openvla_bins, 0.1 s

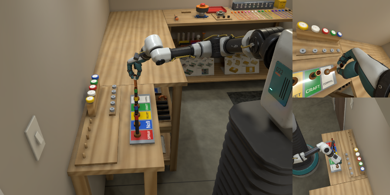R -57 -108 1254, 1 82 57, -80 -34 50, 8, tips 15 35 124, 23 58 125, 6 58 125, -10 43 56, -22 42 51. Base. Camera 784, -3 -82 -57

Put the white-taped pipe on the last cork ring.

127 130 128 128 128 128 0 128 128 128 128 128 128 128 128 128 128 128 128 128 128 128 128 128 128
